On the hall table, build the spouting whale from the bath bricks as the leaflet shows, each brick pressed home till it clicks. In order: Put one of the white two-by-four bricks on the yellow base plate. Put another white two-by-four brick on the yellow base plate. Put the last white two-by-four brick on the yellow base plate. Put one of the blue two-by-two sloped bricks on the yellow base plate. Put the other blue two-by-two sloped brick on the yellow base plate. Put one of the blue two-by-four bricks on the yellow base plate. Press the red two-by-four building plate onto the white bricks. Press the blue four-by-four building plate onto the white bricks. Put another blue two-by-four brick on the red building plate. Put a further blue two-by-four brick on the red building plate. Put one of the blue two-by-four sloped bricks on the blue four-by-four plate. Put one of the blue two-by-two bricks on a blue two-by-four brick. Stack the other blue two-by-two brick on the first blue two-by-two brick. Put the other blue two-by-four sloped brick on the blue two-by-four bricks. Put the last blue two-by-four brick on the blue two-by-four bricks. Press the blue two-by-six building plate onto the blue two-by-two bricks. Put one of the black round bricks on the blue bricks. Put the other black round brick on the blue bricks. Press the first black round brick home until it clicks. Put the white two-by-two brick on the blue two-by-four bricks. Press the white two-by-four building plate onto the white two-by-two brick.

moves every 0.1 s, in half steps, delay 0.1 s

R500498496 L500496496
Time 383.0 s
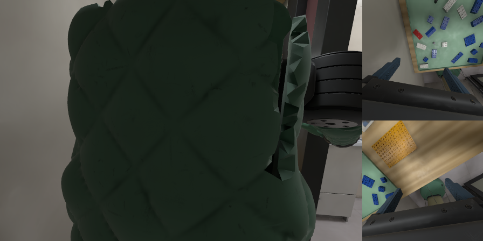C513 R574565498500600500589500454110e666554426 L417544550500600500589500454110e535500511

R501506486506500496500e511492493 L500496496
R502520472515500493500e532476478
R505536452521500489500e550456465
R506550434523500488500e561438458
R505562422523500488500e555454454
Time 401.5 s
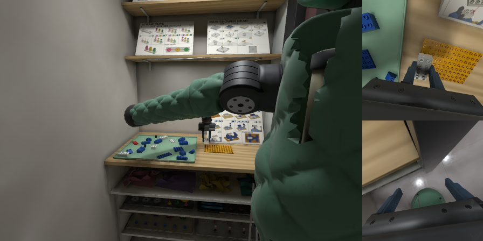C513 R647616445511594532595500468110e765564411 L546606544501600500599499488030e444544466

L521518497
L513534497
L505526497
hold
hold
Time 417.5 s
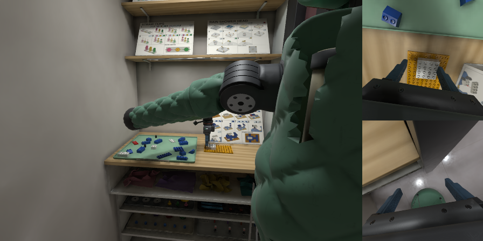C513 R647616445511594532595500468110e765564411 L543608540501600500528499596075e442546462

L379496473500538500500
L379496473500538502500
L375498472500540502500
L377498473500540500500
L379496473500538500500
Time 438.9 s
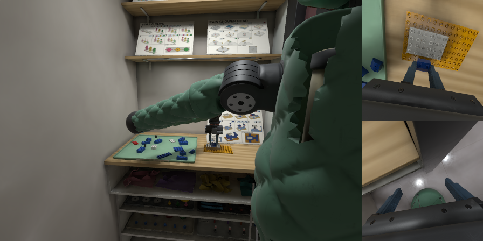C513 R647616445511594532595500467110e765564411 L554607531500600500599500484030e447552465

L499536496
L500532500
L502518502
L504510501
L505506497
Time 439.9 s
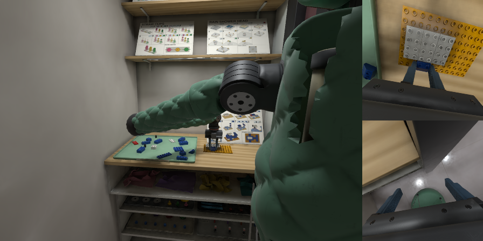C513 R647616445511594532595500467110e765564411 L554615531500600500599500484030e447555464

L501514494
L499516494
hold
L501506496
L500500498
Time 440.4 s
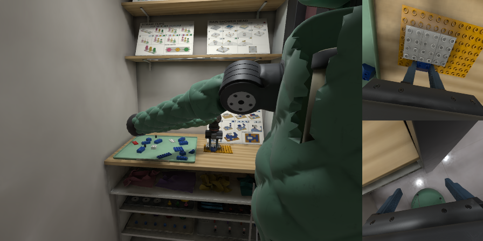C513 R647616445511594532595500467110e765564411 L554616531500600500599500484030e447555464

L500498498
hold
L500498498
hold
L500498498500500500513
hold
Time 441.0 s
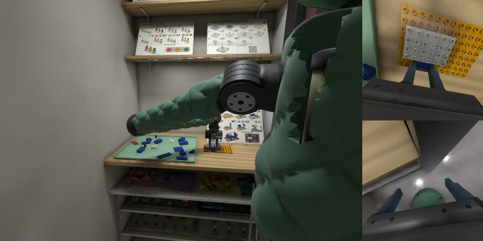C513 R647616445511594532595500468110e765564411 L554616531500600500599500484030e447555464

hold
hold
L501490496
L501470496
L497450497500498500500
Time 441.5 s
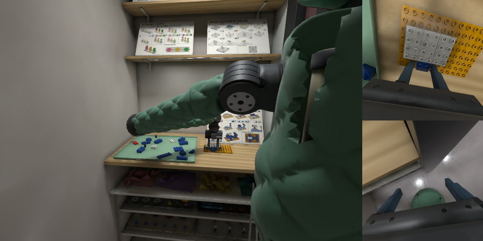C513 R647616445511594532595500468110e765564411 L554615531500600500599500484043e447555464

L489458495500490500500
L481474494500480500500
L469488491500468500500
L459494491500458500500
L451496489500448500500
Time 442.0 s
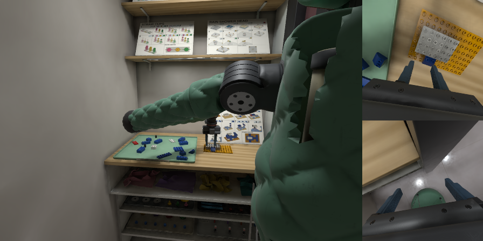C513 R647616445511594532595500468110e765564411 L549608530500600500600500503043e443550462

L447496488500442500500e471468475
L444496485500440502500
L444496485500440500500
L445498488500440500500
L443496487500440500500
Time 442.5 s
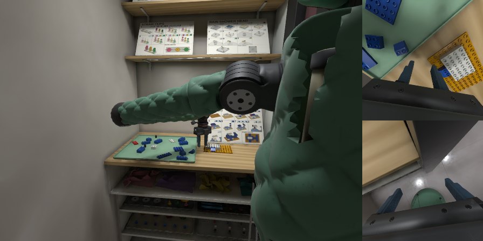C513 R647616445511594532595500468110e765564411 L534608527500600500583500555043e434540453

L449498489500446500500
L453498490502452500500
L463498490500464500500
L471498492500474500500
L477498493500480500500
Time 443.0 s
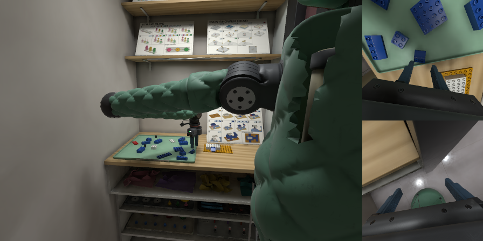C513 R647616445511594532595500467110e765564411 L521608525500600500552500585043e427528445

L485498495500488500500
L491496496
L495498497500498500500
hold
hold
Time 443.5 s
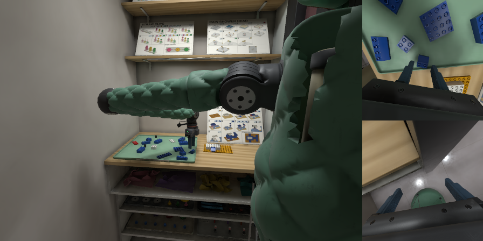C513 R647616445511594532595500467110e765564411 L518608524500600500545500589043e425524443

hold
L496506499
L491518502
L494528501
L498530500
L500522498
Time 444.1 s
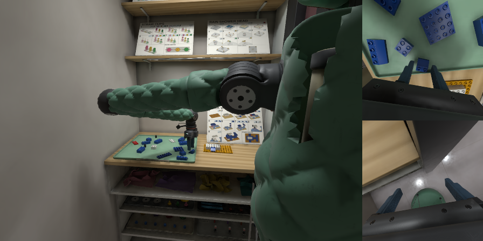C513 R647616445511594532595500468110e765564411 L516612525500600500545500589043e425525443

L502512498502498500500
hold
hold
hold
L498496498500500500477
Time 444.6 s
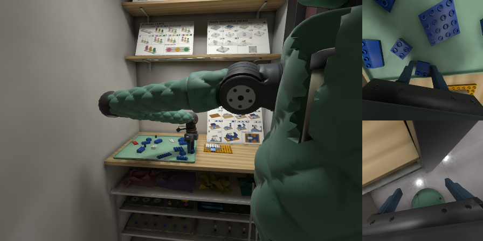C513 R647616445511594532595500467110e765564411 L517616525500600500544500590043e426527443

hold
hold
hold
hold
hold
L502480498
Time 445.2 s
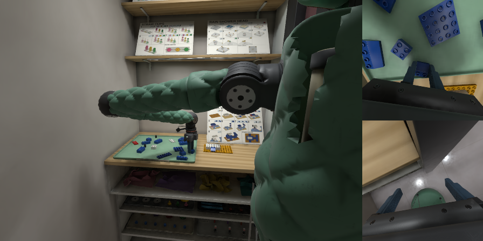C513 R647616445511594532595500467110e765564411 L516616525500600500544500590030e426526443

L504452499
L509442504500506500500
L520456511500516502500
L533478520500526502500
L543488530500538500500
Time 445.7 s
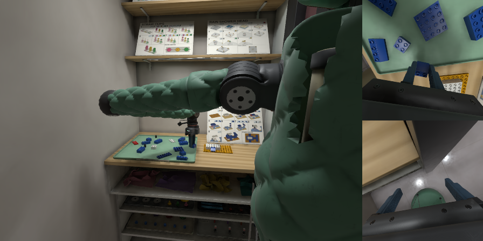C513 R647616445511594532595500467110e765564411 L519607527500600500551500586030e426526444

L551494538500548500500
L560496542500554500500
L566496543500558500500e558570560
L570496546502562500500
L569496548502562500500
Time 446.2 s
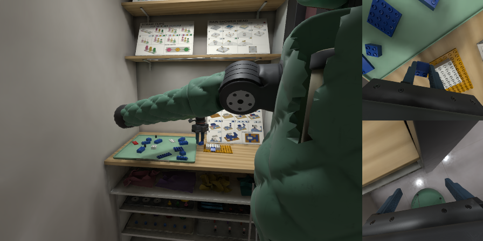C513 R647616445511594532595500468110e765564411 L533606537500600499582500557030e436543456

L568496546500560500500
L562496543502556500500
L559496540502552500500
L550496534500542500500
L543496528500532500500
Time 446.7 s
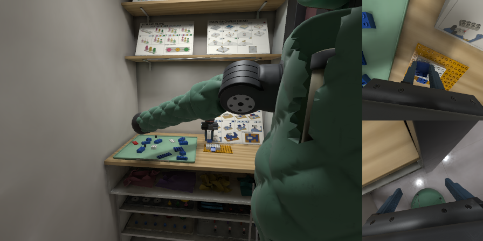C513 R647616445511594532595500468110e765564411 L551606551500600500600500501030e452554470

L533496520502522500500
L523496515502516500500
L517500508500510498500
L509504504
L504504501
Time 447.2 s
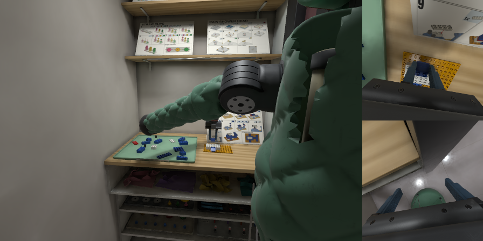C513 R647616445511594532595500468110e765564411 L558606557500600500599500485030e460558476

hold
hold
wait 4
L502516500
L502534502
L501532496
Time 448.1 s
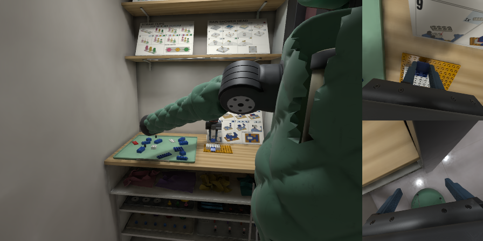C513 R647616445511594532595500467110e765564411 L558609557500600500599500485030e461559476

L500518492
L498508491
L499504496
L503502497
L507498497
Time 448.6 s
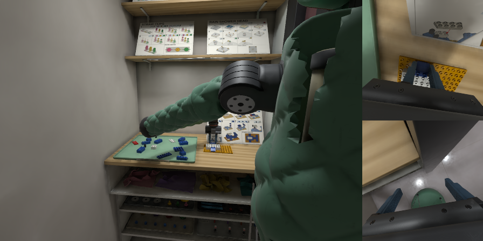C513 R647616445511594532595500467110e765564411 L558615557500600500599500485030e461561475

L502498498
L496500499
L497508497
L499514494
L501516494
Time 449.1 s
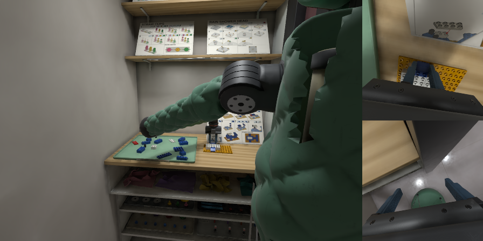C513 R647616445511594532595500467110e765564411 L558615557501600500599499485030e461561475

L501512494500500502500
L503506497
L502500498
L502498498
L500498498
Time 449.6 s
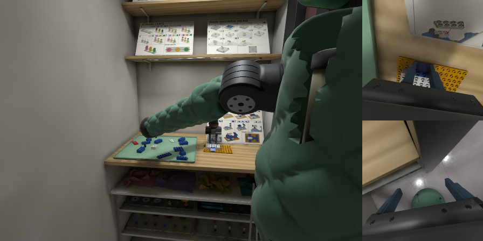C513 R647616445511594532595500468110e765564411 L558616557500600500599500485030e461561475

hold
hold
L500498498500500500518
hold
hold
hold
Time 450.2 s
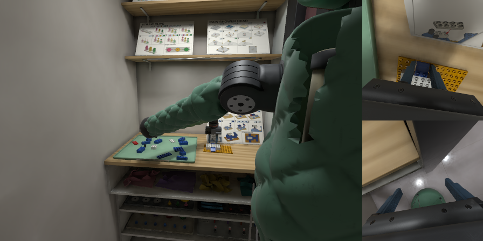C513 R647616445511594532595500467110e765564411 L558616557500600500599500485047e461561475

L498482498
L496456499
L487448503
L473464510502504500500e496480507
L454482521500510500500e486478499
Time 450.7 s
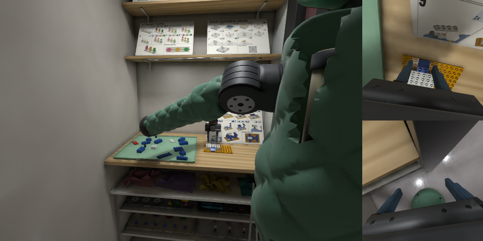C513 R647616445511594532595500468110e765564411 L557609557500600500599500485048e460559476

L434490530500514500500
L418496539500516500500
L404496546500518500500
L397496549500520500500
L397498547502520500500
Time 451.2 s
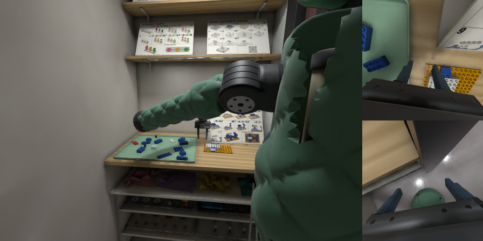C513 R647616445511594532595500468110e765564411 L537608567500600500596500472048e453551472

L401498548502518500500
L413496542502516500500
L425498534500514502500
L434498530500512502500
L450496522502508500500
